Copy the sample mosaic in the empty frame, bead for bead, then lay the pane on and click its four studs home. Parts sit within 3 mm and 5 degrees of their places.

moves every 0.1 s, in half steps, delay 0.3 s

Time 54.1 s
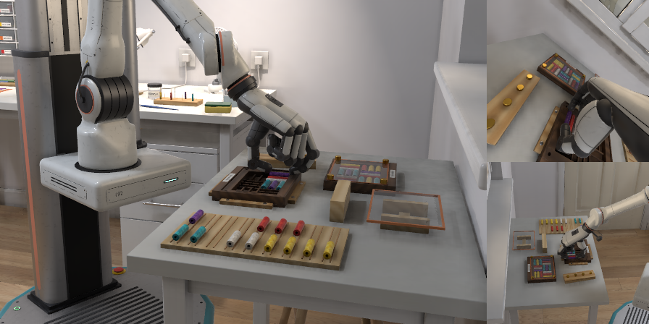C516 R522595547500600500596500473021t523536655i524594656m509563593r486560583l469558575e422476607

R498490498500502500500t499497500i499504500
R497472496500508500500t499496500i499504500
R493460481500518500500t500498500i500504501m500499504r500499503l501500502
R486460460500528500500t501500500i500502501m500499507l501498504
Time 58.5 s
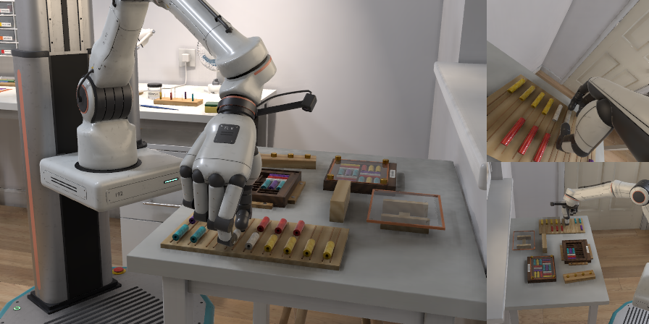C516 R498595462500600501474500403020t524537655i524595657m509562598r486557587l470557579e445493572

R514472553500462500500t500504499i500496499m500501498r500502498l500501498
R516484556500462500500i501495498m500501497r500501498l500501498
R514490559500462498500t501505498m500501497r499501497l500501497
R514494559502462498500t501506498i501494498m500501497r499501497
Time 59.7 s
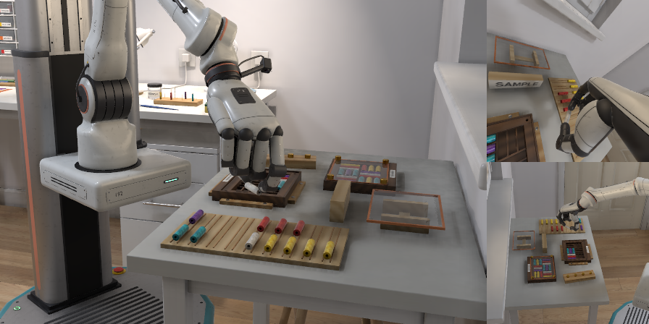C516 R507585494499600499552500415021t524537655i524595657m509564589r486561580l468560572e429479594

R516500558504462497500
R517500560504460497500
R516498558504460497500
R516504558504462499500
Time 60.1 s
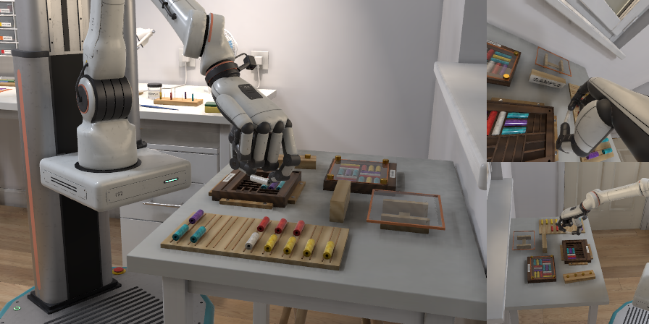C516 R510585507499600499574500433021t524537655i524595657m509564589r486561580l468560572e426477599

R516512556504462499500
R510520545504468497500
R506528527504476497500
R502526512502486500500
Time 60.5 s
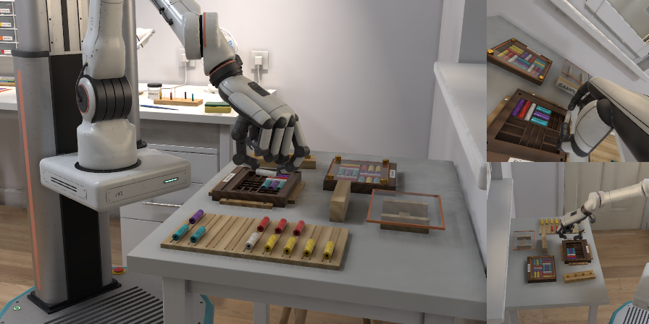C516 R514586519499600499591501458021t524537655i524595657m509564589r486561580l468560572e424477602

R500512502502494500500
Rt500505498i501495498
Rt499503499i500497499
Rm500499502r500500502l501499502
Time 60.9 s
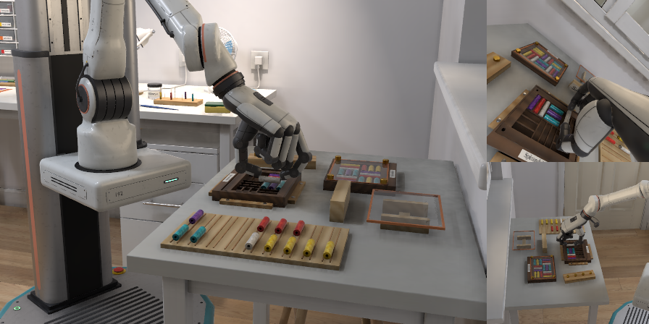C516 R515591524499600499596501473021t524537655i524595657m509564589r486561580l468560572e426477600

R498506502m500499504r500499503
R498516500m500499504r500499503l501498503
R500520498m500500503r500499502l501499502
R502512498
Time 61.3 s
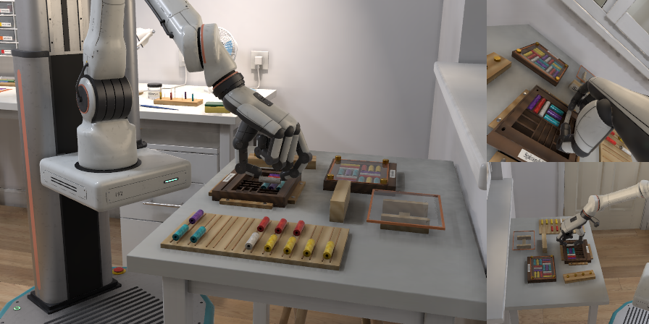C516 R515591524499600500596501473020t524537655i524595657m509563590r486561581l469559574e426477599

R502504500500500498500
R500504502
R500504500
R500502500
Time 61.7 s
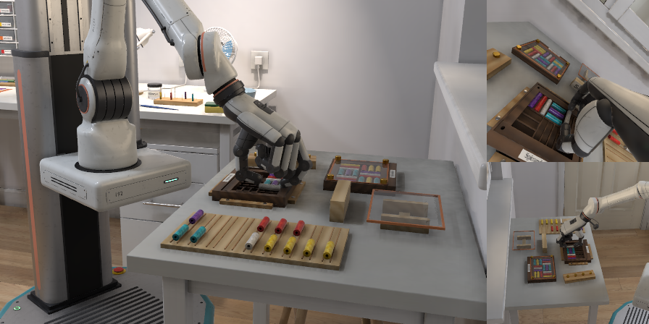C516 R515595524499600500596501473020t524537655i524594657m509563594r486559584l469558576e427478598

hold
Rt501505498m500500499l501500499
Rt501506498i501497499m500500498r500501498l501501498
Rt500503499i500498499m500500499r500500499l500500499
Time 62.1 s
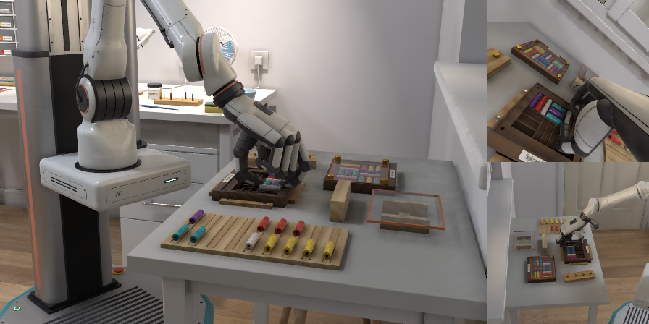C516 R515595524500600500596500473021t523536655i524594656m509563594r486559584l469558576e427478597

R500502500t499500500i500499500m500500501r500500501l500500501
Rt500499500i500501500
R500498502t500498500i500502500r500500501l500500501
R498490500500504502500t500498500i500504501
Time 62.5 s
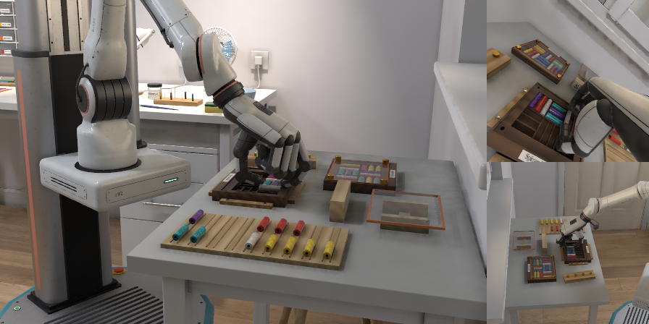C516 R515596524500600500596500473021t524536655i524594656m509563593r486559582l469558575e427478597

R498478498500508500500t499497500i499504500
R497468492500518500500i499504501m500499505r500498504l500500502
R495466480500530500500t500499500i499503500m500499508r500498507
R495470468500536500500t501501499m500500508l502497505
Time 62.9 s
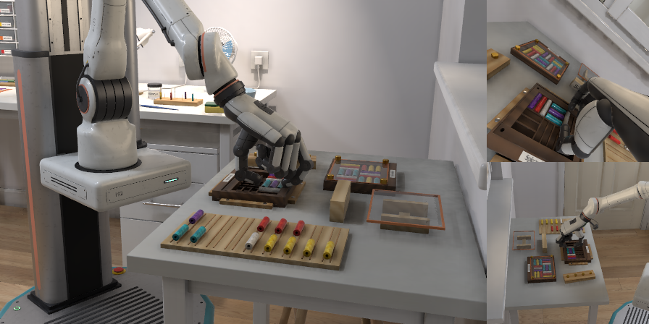C516 R515594524500600500596500471024t523534655i524596656m509563594r486559584l469558576e427478598

R495476462500536500500m500500506r500501504l501498506
R494484458498538502500t500501500r500500503l501498504
R494490456498538502500m500500502r500500503l500500503
R494494456498538500500
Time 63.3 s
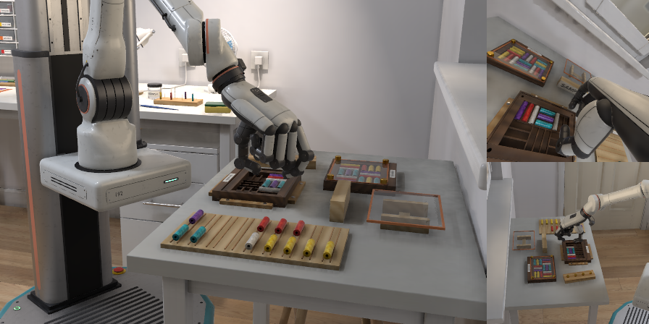C516 R515588519500600501587500450027t523533655i523600656m509562602r486557590l470556580e425477601

R492496455498538500500
R494496454498538502500
R494498454496538503500
R492498455496538503500
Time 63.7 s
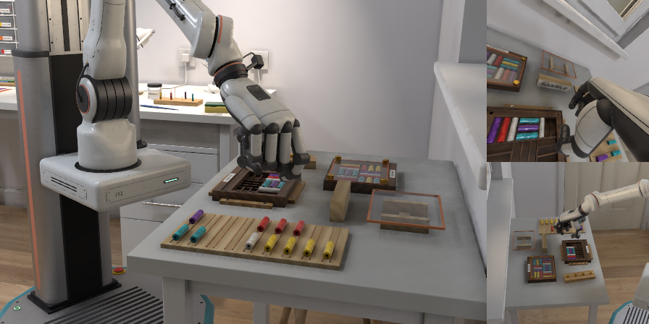C516 R514586509501600501569501427026t523533655i523600656m509562605r486557594l470556584e426477600

R492500455498538502500
R494500454498538502500
R494502454496538503500
R494502456496538503500
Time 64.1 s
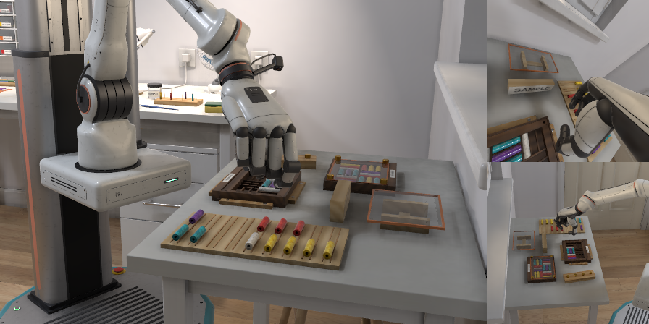C516 R513586499501600501545501411026t523533655i523600656m509562605r486558594l470556584e430479597

R492504457498536502500
R492508457498536502500
R492512457498538502500
R495518462498538502500
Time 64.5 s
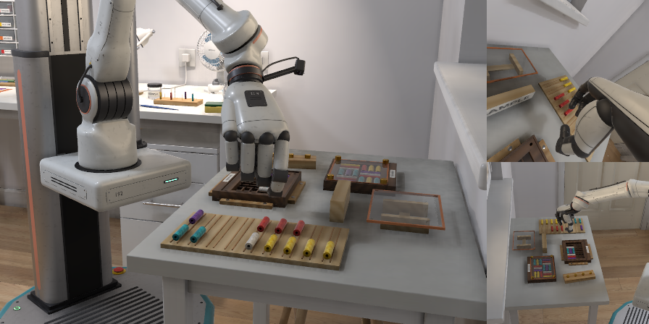C516 R512586489501600501517501401026t523533655i523600656m509562605r486558594l470556584e435481591

R495526468498538502500
R495534479498532502500
R497536490498522502500
R498526498498512500500
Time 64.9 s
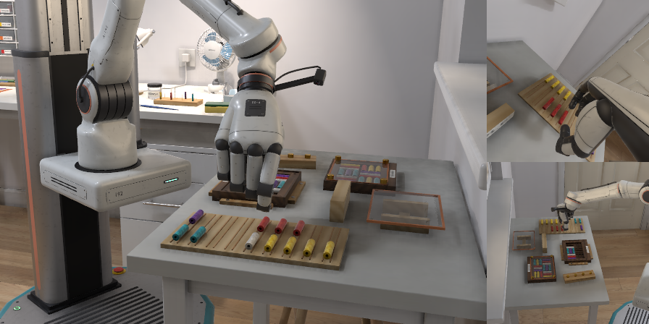C516 R511589480501600501488501401026t523533655i523600656m509562605r486558594l470556584e442486584

R498512500
hold
hold
hold
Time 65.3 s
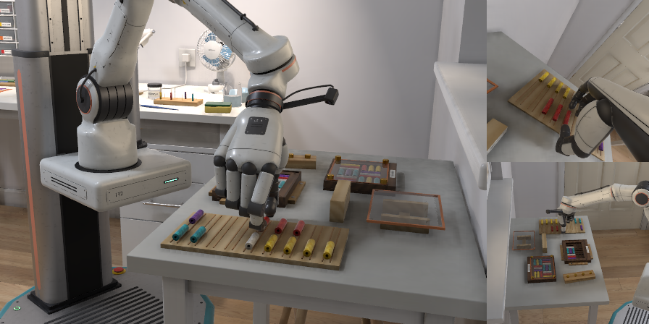C516 R510596477500600500474500403026t523533655i523600656m509562605r486558594l470556584e448490579

Rt501506500i501495500
hold
Ri501495500
Rt500498500i499500500
Rt500500499i500498499r500500499
Rt500503498i501496498m500500496r500500496l501501497
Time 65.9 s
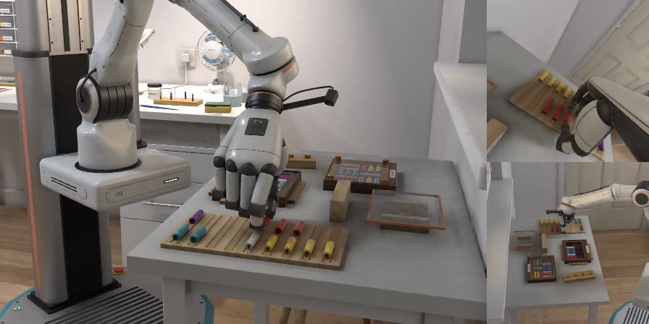C516 R510596477500600500474500403020t524538655i524596656m509562605r486558594l470556584e448490579

Ri501496499l501501496
Rt500505499i500495499m500500495r500500496
R500490500500498500500i500495499m500500495r500500496l500501497
R500476502500492500500t501506498i501494498r500500496l500501497
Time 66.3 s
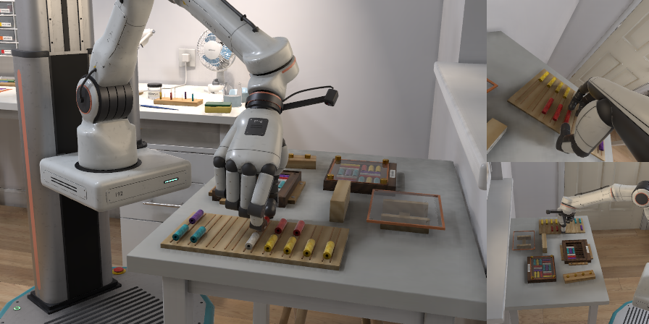C516 R510596477500600500474500403020t524537654i524595656m509562604r486558592l470556583e448490579

R499466508500482500500t501507498m500500496r500501496l501501497
R498464516500472500500m500500496r500501496l501501497
R500470526502466500500m500500496r499501496l500501497
R501476534502462500500m500500496r499501496l500501497
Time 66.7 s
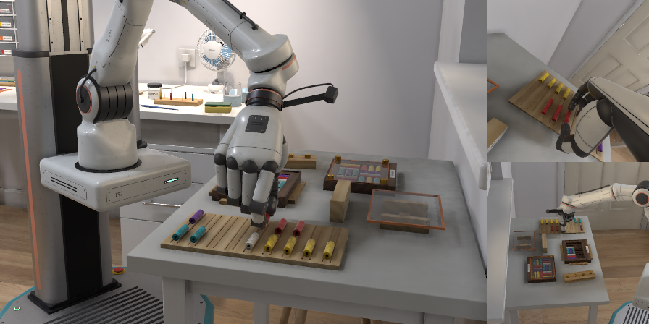C516 R511594477500600500477500403020t524537655i524595656m509562597r486558587l470557579e447489580

R501482538500462500500m500501496r499501497l500501497
R504486540500462498500
R504490542502462498500m500501498r500502498l500500499
R502492542502462498500
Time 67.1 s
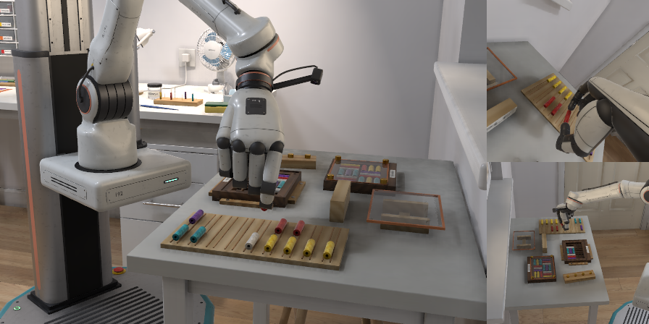C516 R511588483499600500501500400020t524537655i524595656m509562592r486559582l469559575e440484586

R502494542502462498500
R502496542502464498500
R502498542502464498500
R502498542502462500500
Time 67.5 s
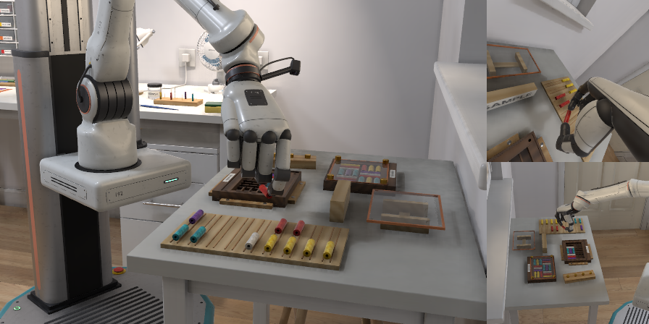C516 R512586492499600500531500405021t524537655i524595656m509564589r486560580l469559573e434480592

R504498542502462500500
R504498544502462498500
R502500544502462498500
R502500542504462497500
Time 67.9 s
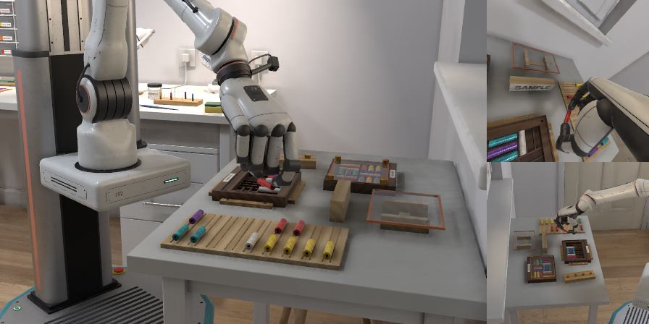C516 R512585501499600499556500417021t524537655i524595656m509564589r486561580l469559573e429478597

R504502542504462497500
R504502542504462497500
R504508542504462499500
R504514540502462500500
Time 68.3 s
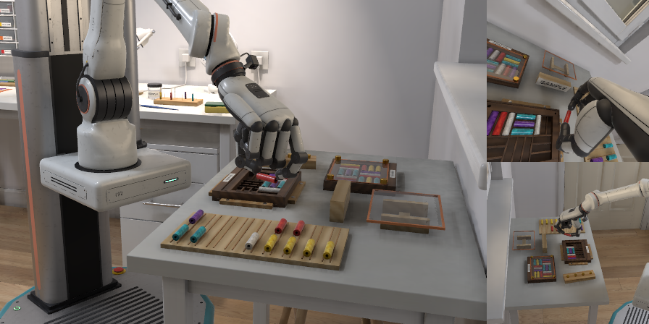C516 R513585510499600499578500437021t524537655i524595656m509564589r486561580l469559573e426477600

R502520530502468498500
R500522516504476497500
R501520506504486497500
R500510502
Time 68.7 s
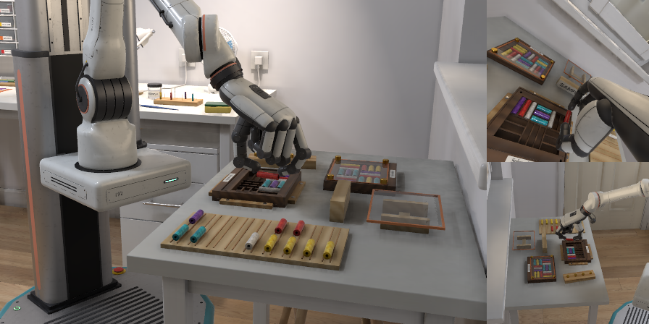C516 R514587518499600499593501462021t524537655i524595656m509564589r486561580l469559573e425477600

hold
hold
hold
R496510501
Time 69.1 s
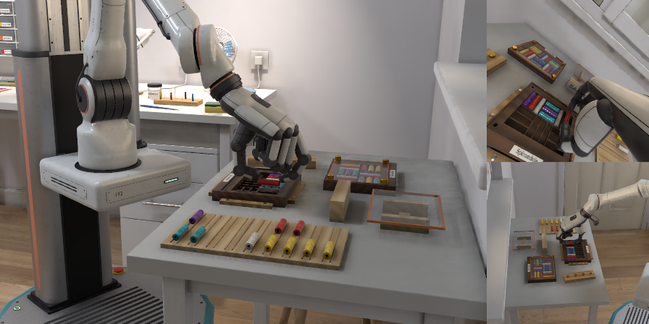C516 R514591521500600499596500473021t524537655i524595656m509564589r486561580l469559573e427478598

R496520499
R500516498500498500500
R504508499
R502504500500500500500
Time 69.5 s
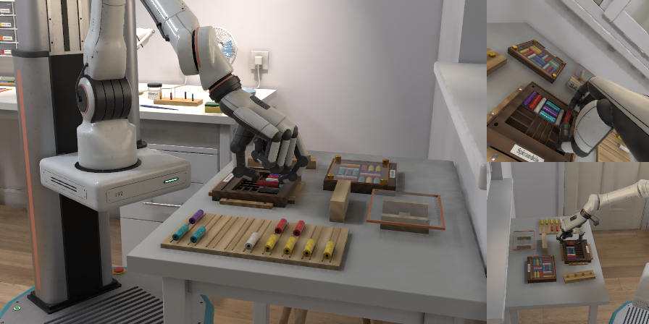C516 R514593521500600500596500473021t524537655i524595656m509564589r486561580l469559573e427478597

R498504500
hold
hold
hold
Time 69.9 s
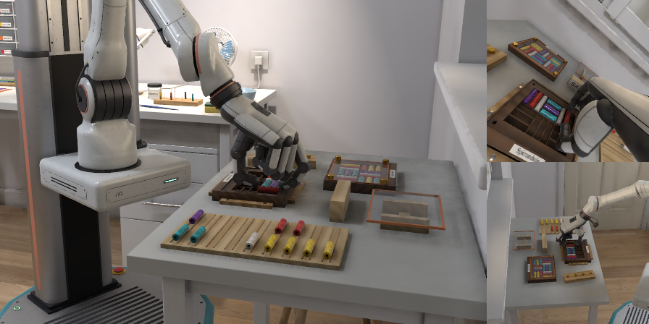C516 R514595520500600500596500474021t524537655i524595656m509564589r486561580l469559573e428478595

R500500500t500503499i500497499
Rt500499500i500499500
R500498500i500501500
R500494500t500498500i500502500
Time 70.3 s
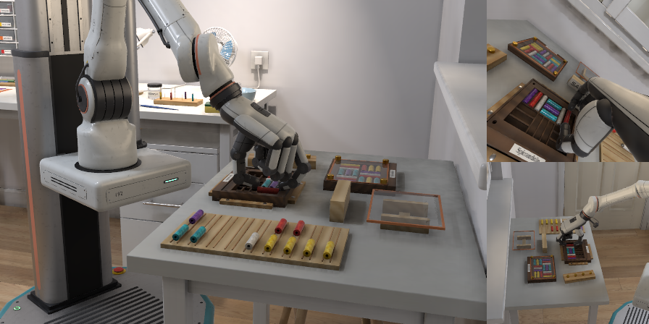C516 R514595520500600500596500474021t524537655i524595656m509564589r486561580l469559573e428478595

R498484500500506500500t500498500i500504500
R497472496500512500500t499497500i499504500m500499505r500499502l501498503
R497464482500522500500m500498510r500495505l501497504
R497466466500532502500m500498511r500498508l501498507
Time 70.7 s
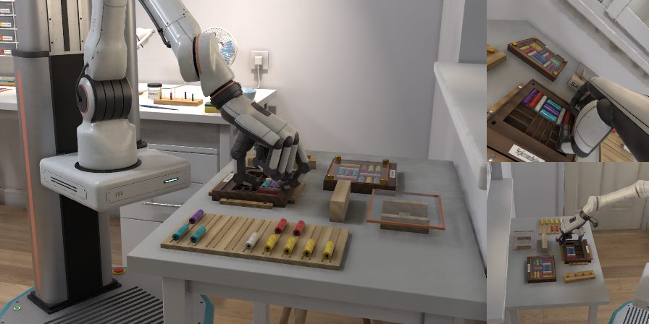C516 R514595520500600500596500473023t524535655i524596656m509564589r486561580l469559573e428479595

R498474456500534502500m500500509r500499505
R497482450500534500500m500500506r500500504l500499503
R496488446498536500500r500500503l500500502
R496492446498536500500m500500502r500500503l500500502
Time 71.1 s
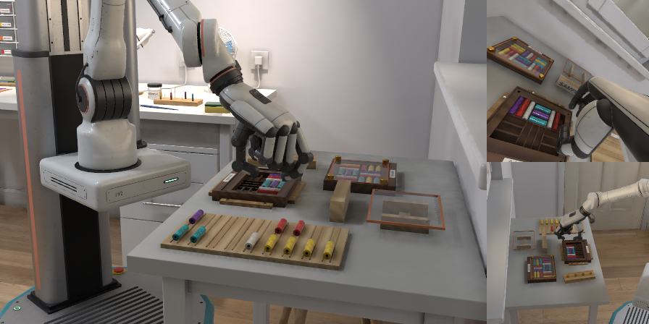C516 R514588515500600501589501455026t523533655i524599656m509561600r486557586l469556578e426478598

R496496446498536500500r500500503l501500502
R497498448498534502500r500500503l501500502
R497500448496534503500r500500503l501500502
R496500446496536503500l500500502
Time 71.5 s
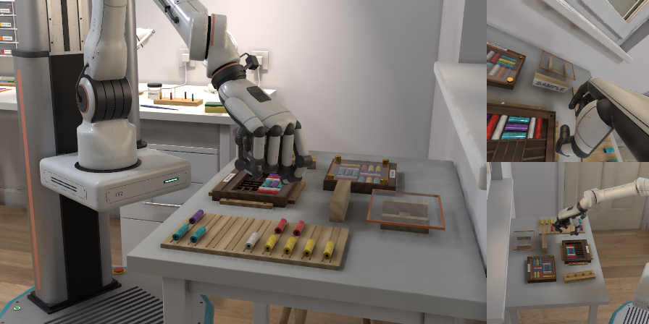C516 R514586503500600502574501433026t523533655i524599656m509562605r486557590l469556582e428478596

R498500446498536500500
R498498446498534500500
R497498448496534503500
R497500448496536503500
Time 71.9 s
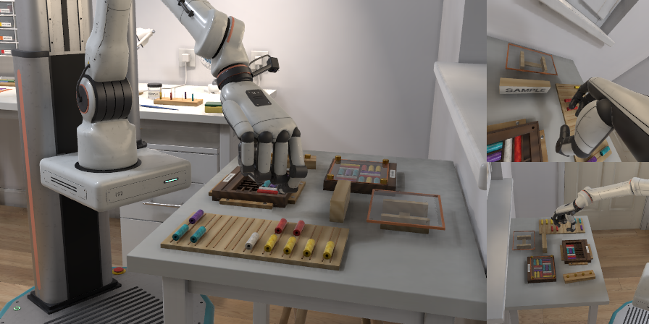C516 R513586491500600502553501415026t523533655i524599656m509562605r486557594l470556584e432480591

R496500446496536503500
R494500444496534503500
R496502446498534502500
R497504448498536502500
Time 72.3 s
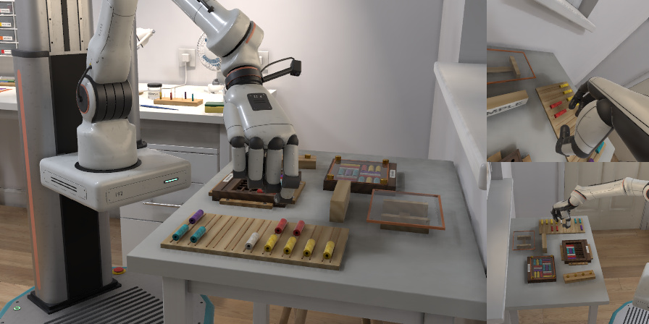C516 R513586479501600501529501404026t523533655i524599656m509562605r486557594l469556584e437484585

R497510448498536502500
R497514450498534500500
R496524456498534502500
R497532464498534502500
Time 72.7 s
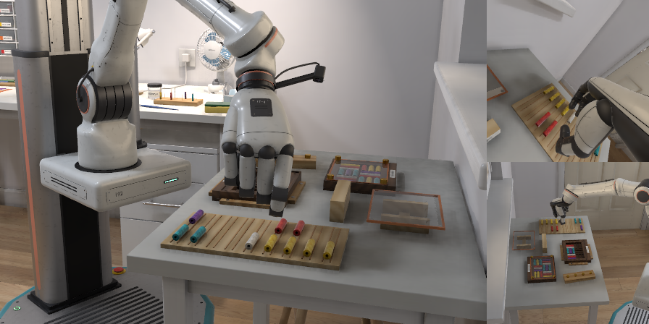C516 R513586467500600501502501400026t523533655i524599656m509562605r486557594l469556584e444489577

R499538478498526502500
R499536492498514502500
R498520500
R498506502
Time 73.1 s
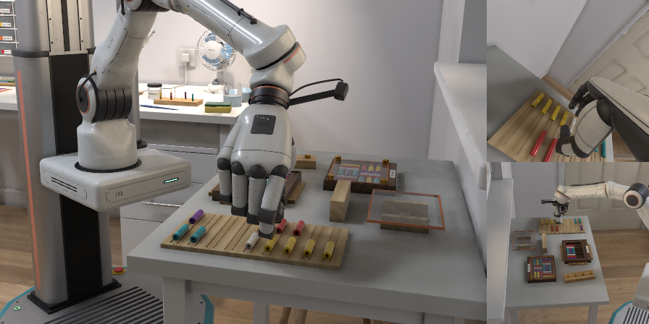C516 R513592458501600501477501403026t523533655i524599656m509562605r486557594l469556584e451498568

hold
hold
Rt500505500i500498501
Rt501507500i501495501
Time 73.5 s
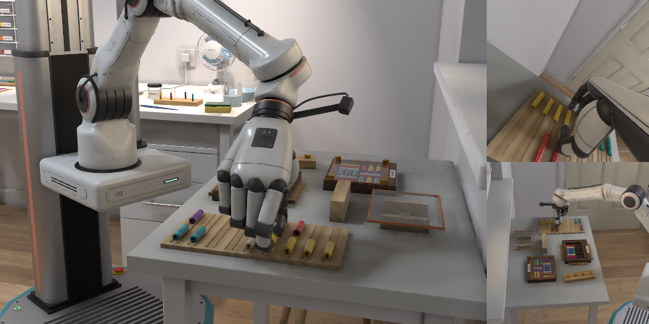C516 R513596457500600500473500404026t523533655i524599656m509562605r486557594l469556584e453501566

Ri501495500
Ri501494500
Rt500499499i500498499
Rt500501498i500497498m500500498r500500498l501500498
Rt500505497i501495497m500499495r500500496l501501496
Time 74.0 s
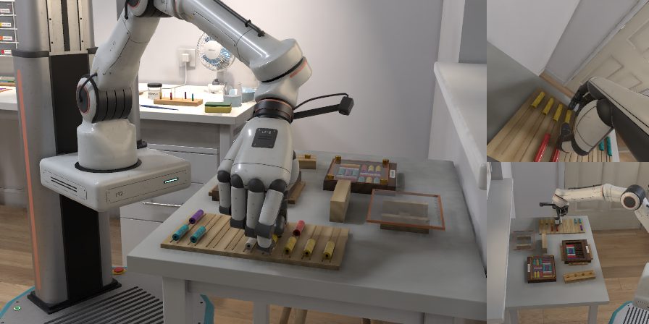C516 R513596457500600500473500404020t524538655i524596657m509562605r486557594l469556584e454501566

Rr500500496
R498496500t501507498i501494498m500500495r500500496l501501496
R498482502500496500500t500505499i500496499m500500495r500500496l501501497
R499466506500488500500t500503500i500497500r500500496l500501497
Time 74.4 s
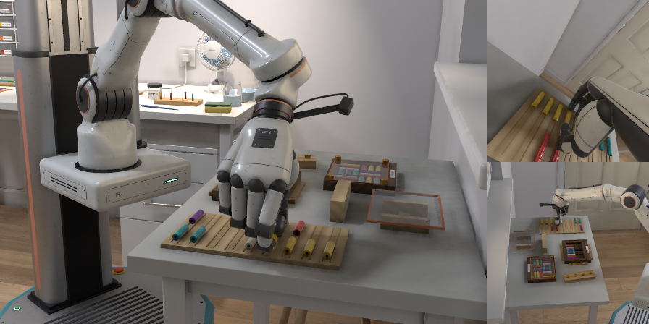C516 R513596457500600500473500404020t524537654i524594656m509562603r486557592l470556582e454501566

R501458518500476498500t500503499m500501496r500501496l500500497
R501462534500468498500l500500498
R498470545500464500500t500504499r499502498
R499478551500462500500i501496498m500501498r499502498l500501498
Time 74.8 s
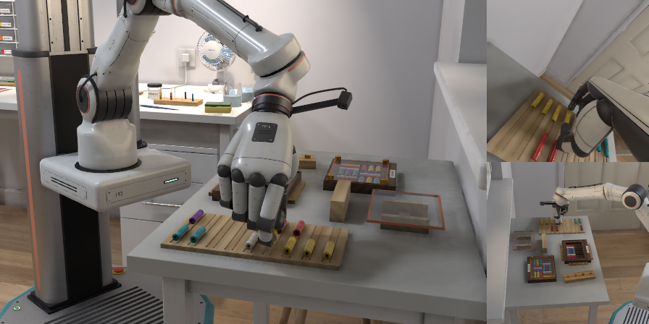C516 R513593458499600500477500403019t524537655i524595657m509561596r486557587l470558578e452499568

R500486555500462498500t500505499i501495498m500501497r499501497l500501498
R500490557502462498500t500506498m500501497r500501497l500501497
R498494557502462500500i501494498m500501497r500501497
R498498555502462500500r500502498
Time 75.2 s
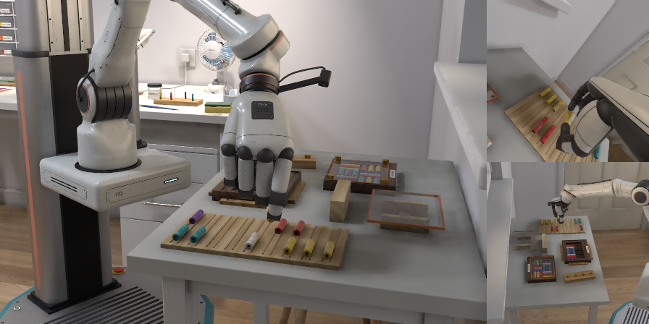C516 R513587467499600500504500400020t524537655i524595657m509563593r486559583l469558576e445490576

R500498555502462498500
R498498557504462497500
R498498557504462497500
R500498555502462498500
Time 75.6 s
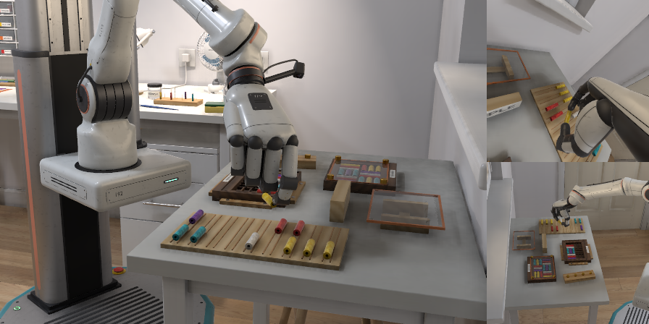C516 R513585479499600499533500406021t524537655i524594657m509564590r486560580l469559573e438484584

R500498555502462498500
R500498557504462499500
R500498557504462499500
R500500557504462497500
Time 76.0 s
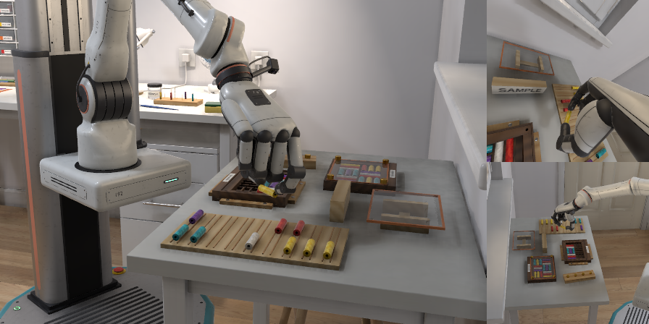C516 R513585491499600499559499419021t524537655i524594657m509564589r486561580l469559573e432480591

R500500557504462497500
R500502557504462497500
R502508554504462497500
R501518548504464499500
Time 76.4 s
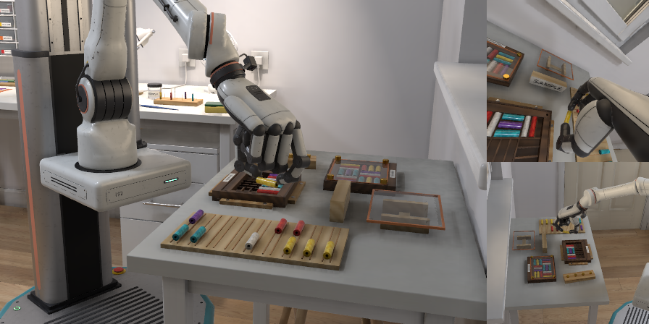C516 R513585503499600499580500440021t524537655i524594657m509564589r486561580l469559573e428478596

R501524532504472499500
R498526516504480499500
R499516506
R498504502502498498500
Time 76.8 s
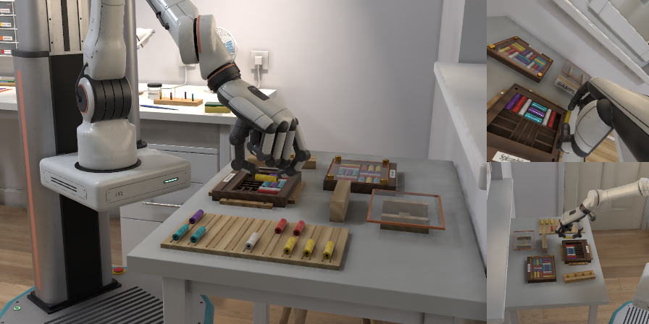C516 R513587515499600499594500465021t524537655i524594657m509564589r486561580l469559573e426478598

Ri501495498
Rt500504499i500497499
R500500500t500503499m500499502r500499502l501500502
R500510500m500499504r500499503l501499503
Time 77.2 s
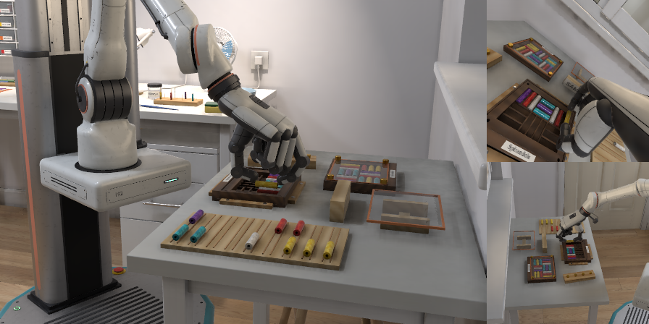C516 R513591517500600500596500474021t524537655i524594657m509564589r486561580l469559573e427478595

R498520500m500499504r500499503
R500516500
R504508499
R502504500
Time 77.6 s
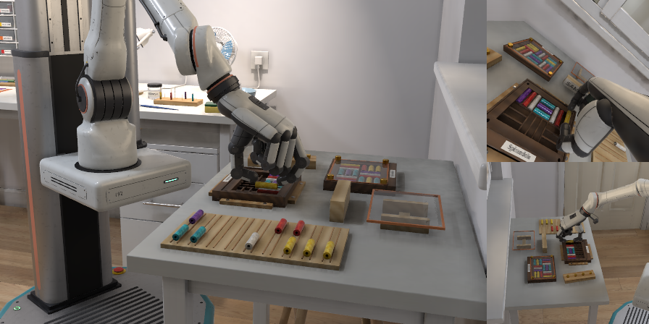C516 R513592517500600500596500473020t524537655i524594657m509563591r486560582l469559574e428479595

R500504500m500500501r500500501l501500501
Ri500498499
hold
Rt500505498m500500499r500500499
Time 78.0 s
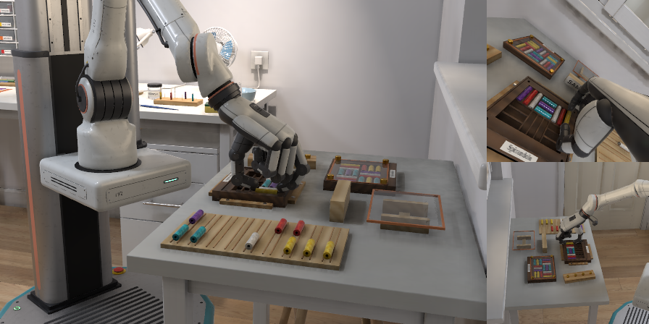C516 R513595517500600500596500473021t524536655i524594657m509563594r486560583l469558575e429479593

Rt501506498i501497499m500500498r499500498l500500498
Rt500505498i500498499
Rt500501500i500499500m500500501r500501500l501500500
Rt500499500i500501500r501500502l500500501
Rt500498500
R500496500t500497500i500503500l500500501
